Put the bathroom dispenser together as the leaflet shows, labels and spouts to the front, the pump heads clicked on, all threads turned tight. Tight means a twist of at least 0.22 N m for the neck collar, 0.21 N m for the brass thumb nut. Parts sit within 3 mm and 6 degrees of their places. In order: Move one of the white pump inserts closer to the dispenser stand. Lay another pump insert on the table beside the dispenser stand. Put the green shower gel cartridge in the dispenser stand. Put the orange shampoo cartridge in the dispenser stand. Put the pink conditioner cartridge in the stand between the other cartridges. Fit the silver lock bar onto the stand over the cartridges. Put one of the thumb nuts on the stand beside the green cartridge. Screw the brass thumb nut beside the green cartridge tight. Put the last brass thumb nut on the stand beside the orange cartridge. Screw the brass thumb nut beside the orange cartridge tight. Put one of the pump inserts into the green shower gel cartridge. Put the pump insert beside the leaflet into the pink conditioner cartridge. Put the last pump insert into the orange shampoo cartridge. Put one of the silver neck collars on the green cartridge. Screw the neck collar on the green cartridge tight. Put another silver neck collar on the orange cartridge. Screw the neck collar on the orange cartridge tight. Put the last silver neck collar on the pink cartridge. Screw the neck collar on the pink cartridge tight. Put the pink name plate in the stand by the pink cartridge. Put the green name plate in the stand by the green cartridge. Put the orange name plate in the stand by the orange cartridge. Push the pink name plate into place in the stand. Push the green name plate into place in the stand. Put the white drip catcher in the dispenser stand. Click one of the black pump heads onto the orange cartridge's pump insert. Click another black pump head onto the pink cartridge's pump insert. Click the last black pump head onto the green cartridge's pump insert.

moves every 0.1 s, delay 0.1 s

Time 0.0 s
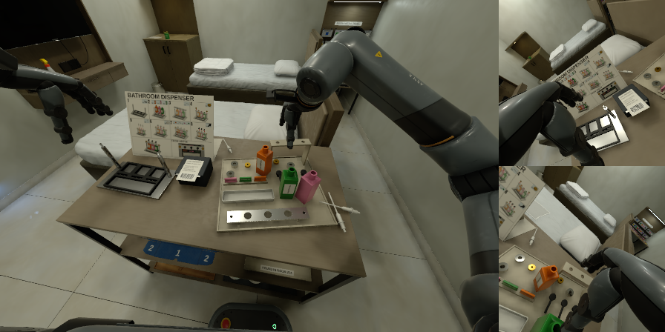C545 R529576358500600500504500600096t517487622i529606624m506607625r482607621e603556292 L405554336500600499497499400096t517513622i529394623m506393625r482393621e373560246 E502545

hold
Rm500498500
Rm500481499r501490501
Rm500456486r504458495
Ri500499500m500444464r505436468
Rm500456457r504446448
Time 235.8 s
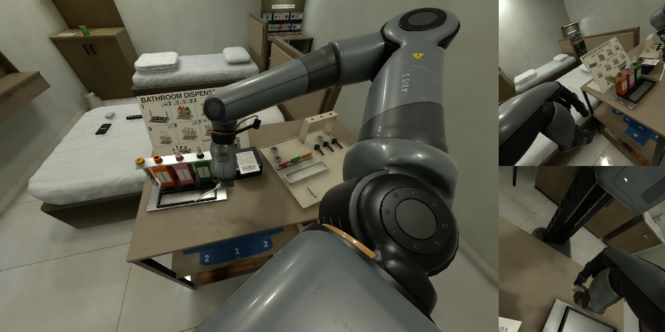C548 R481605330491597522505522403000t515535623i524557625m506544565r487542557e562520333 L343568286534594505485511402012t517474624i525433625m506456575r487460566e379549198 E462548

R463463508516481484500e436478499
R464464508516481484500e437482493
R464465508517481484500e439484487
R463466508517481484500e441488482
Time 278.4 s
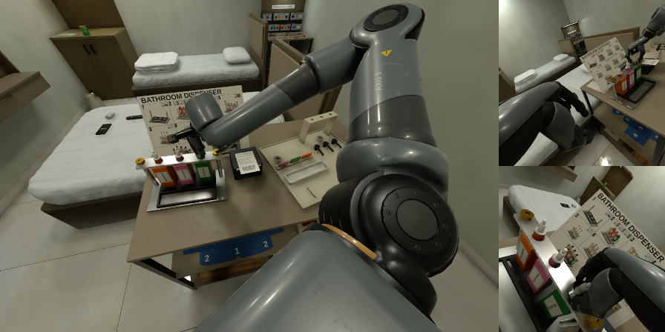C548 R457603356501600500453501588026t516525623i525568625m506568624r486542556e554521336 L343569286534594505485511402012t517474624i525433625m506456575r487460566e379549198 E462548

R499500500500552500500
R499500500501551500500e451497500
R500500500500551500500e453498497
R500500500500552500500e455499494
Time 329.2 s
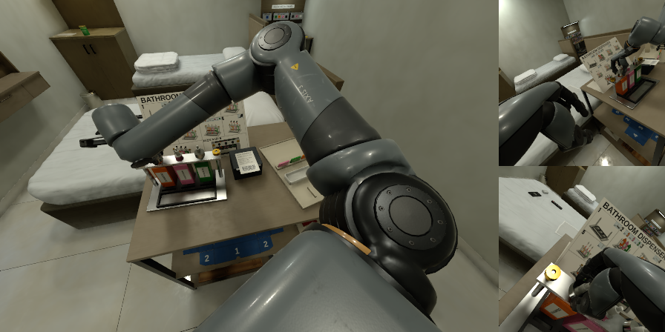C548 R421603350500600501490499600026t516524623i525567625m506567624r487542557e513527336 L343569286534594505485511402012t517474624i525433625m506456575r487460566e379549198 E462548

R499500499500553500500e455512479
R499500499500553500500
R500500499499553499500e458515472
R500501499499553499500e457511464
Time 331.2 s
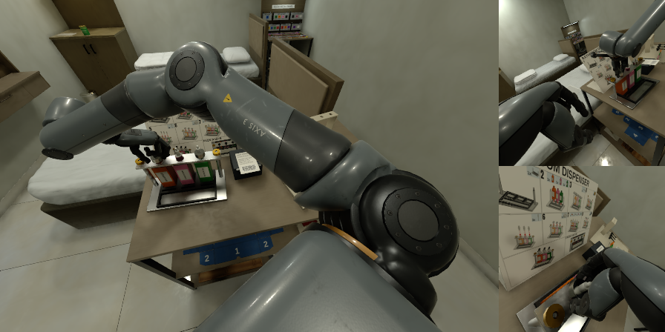C548 R420603351501600502580498561035t517520623i526572625m506571624r487542558e483530316 L343569286534594505485511402012t517474624i525433625m506456575r487460566e379549198 E462548

R502500499500449500500t500499500i500502500r500498506
R501500499499449500500r500499505
R501500499499449500500m500499500r500500504
R501500499499449500500
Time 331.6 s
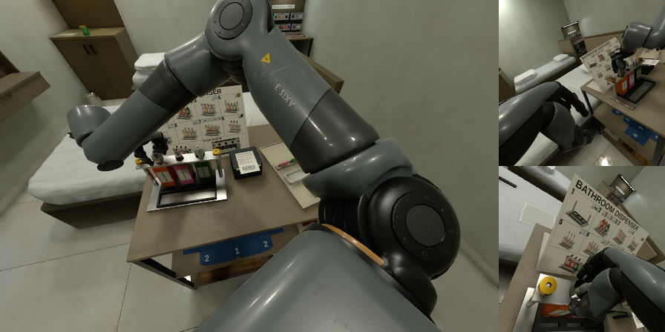C548 R420603351501600501514499599040t517519623i526575625m506575624r487540564e498518325 L343569286534594505485511402012t517474624i525433625m506456575r487460566e379549199 E462548

R501501499500449500500e542494517
R502501500500449501500r500500501
R502500501499450501500e537502513
R501501502499455500500
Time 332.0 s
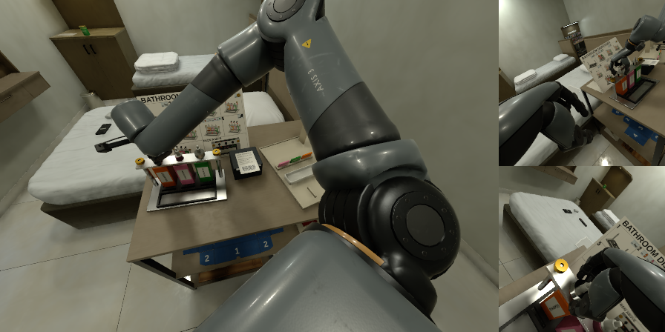C548 R421603350501600501439500580039t517519623i526575625m506574624r487540566e517515332 L343569286534594505485511402012t517474624i525433625m506456575r487460566e379549199 E462548

R500501502499459500500
R500501501499463500500
R500499501500468500500
R500499501500471500500
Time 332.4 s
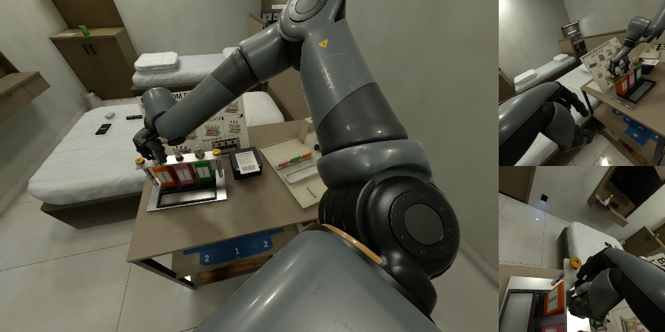C548 R421604350502600500405502531039t517519623i526575625m506574624r487540567e525516335 L343569286534594505485511402012t517474624i525433625m506456575r487460566e379549198 E462548

R500500501500472500500e510529514
R500501501500469500500e511546519
R501501502500465499500e504554517
R501500502500461500500e494552511
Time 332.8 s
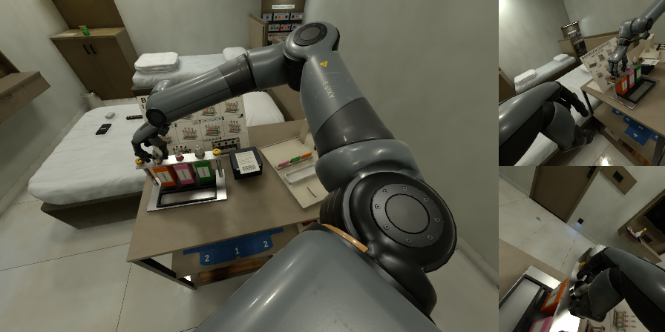C548 R421603350502600500401502485039t517519623i526575625m506574624r487540567e528527340 L343568286534594505485511402012t517474624i525433625m506456575r487460566e379549199 E462548

R500499501500456500500
R499498500500451500500
R498499499500448500500
R498500499500449500500
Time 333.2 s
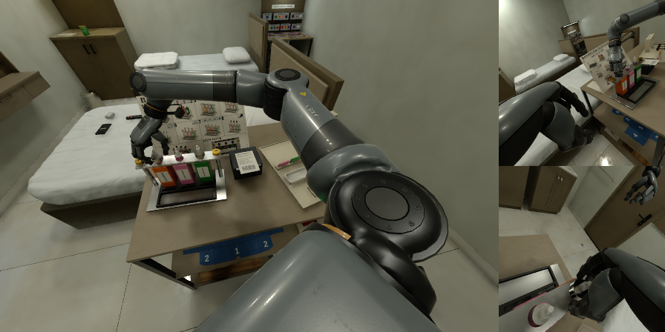C548 R421603351501600500433501426039t517519623i526575625m506574624r487540567e519545342 L343568286534594505485511402012t517474624i525433625m506456575r487460566e378549198 E462548

R498500499500457499500e440503472
R498499499501467499500
R499498499502481499500
hold
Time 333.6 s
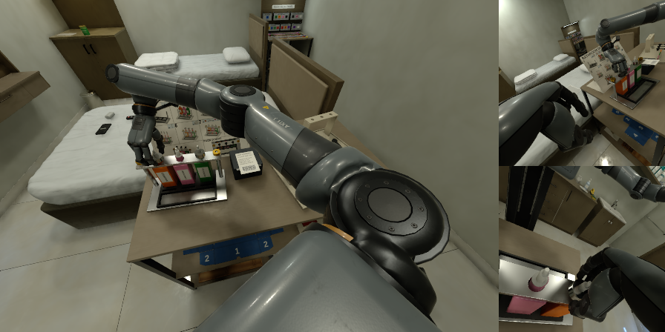C548 R421603351501600499485499401039t517519623i526575625m506574624r487540567e496549332 L343569286534594505485511402012t517474624i525433625m506456575r487460566e379549198 E462548

hold
R501499502
Rt500503500i500497499m500498500
Rt500505500i499494499m500496500
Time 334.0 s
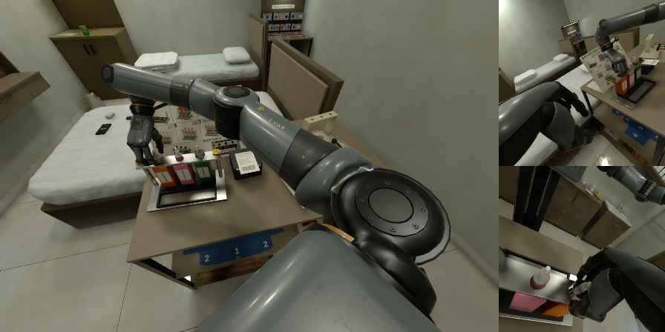C548 R421603351502600500487500401039t517519623i526575625m506574624r487540567e493549329 L343569286534594505485511402012t517474624i525433625m506456575r487460566e378549198 E462548

R500499500501501500500i500495500
R501499501501502500500t500504500i500497500m500496500
R501500501500502500500t500504500i500502500m500496500
R500500500500502500500t500499500m500496500
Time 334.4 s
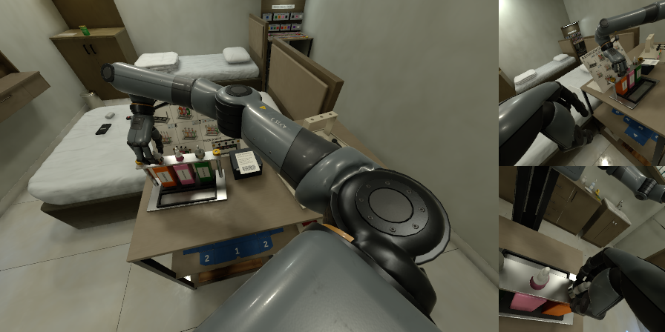C548 R421603351502600501485501401031t517523623i526571625m506570624r487540567e494549330 L343569286534594505485511402012t517474624i525433625m506456575r487460566e379549199 E462548

R500500500500505500500t501504499i500497499m500498499
R501500500500512500500t501513497i499492499m500495498r500500497e517496513
R501500501500520500500t501513497m500496498
R501499501500533501500t501512497r500500497
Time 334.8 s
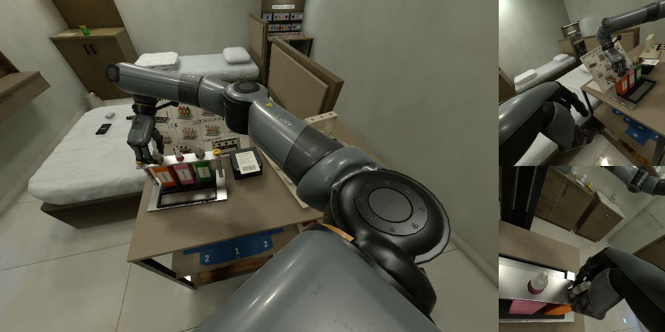C548 R421603351503600501472502404028t516525623i526570624m506568624r487540565e498548333 L343569286534594505485511402012t517474624i525433625m506456575r487460566e379549199 E462548

R501499500500544501500t502514497i499492499m500494498r500500497e554489523
R502500500500548501500t503516496i499491498m500493498r500500497
R501500499500548501500t503519495i499489497m500491497
R501500499500545501500t504521494i499488497m500490497r500500497e535474503
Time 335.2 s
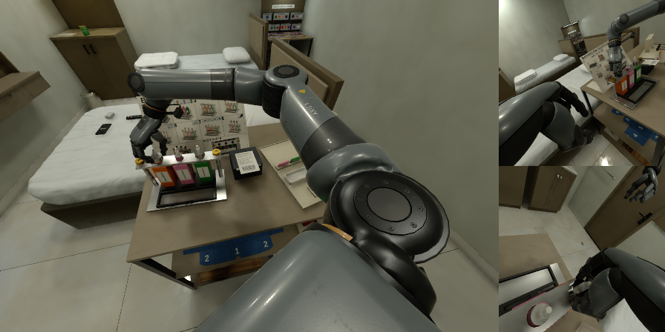C548 R421603351503600500420502441027t516526623i526570625m506569624r487540562e519543342 L343568286534594505485511402012t517474624i525433625m506456575r487460566e378549198 E462548

R500500499501541501500t504524492i499487496m500489496
R500500500501538501500i499487497r500501497e511464493
R500500500500535501500
R500500499500533501500r500501498
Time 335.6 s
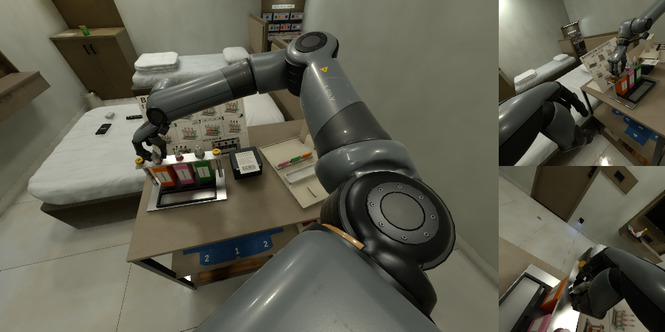C548 R421603351502600500400502498026t516526623i526570624m506568624r487541558e529530341 L343568286534594505485511402012t517474624i525433625m506456575r487460566e379549199 E462548

R500500499500534501500e503498500
R500500500500539500500
R500500501501540501500r500501499
R499500500501536501500
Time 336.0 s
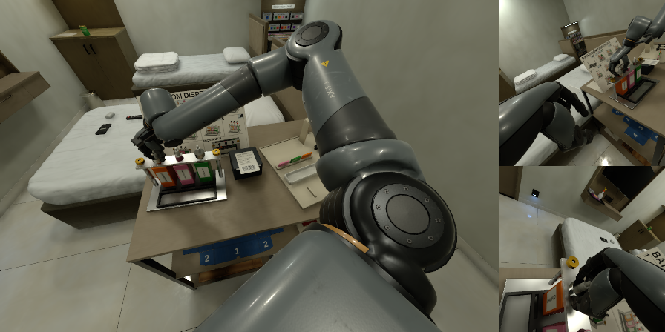C548 R421603351502600500414501551026t516527623i526570625m506568624r487542557e530527340 L343568286534594505485511402012t517474624i525433625m506456575r487460566e378549198 E462548

R499500499500528501500
R499500500500515500500
hold
hold
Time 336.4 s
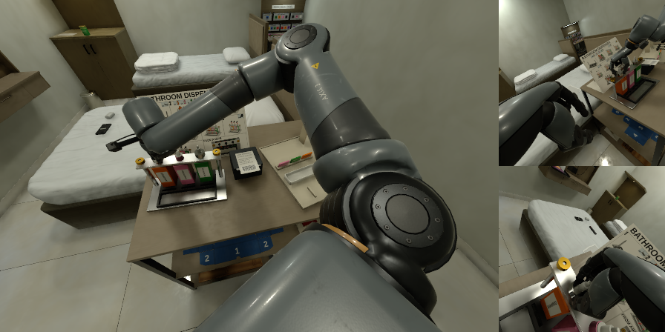C548 R421603351501600500435500576026t516527623i526570625m506568624r486542556e525528340 L343569286534594505485511402012t517474624i525433625m506456575r487460566e379549199 E462548

hold
R500499500500508500500
R500500500500516500500
R499500500501522500500
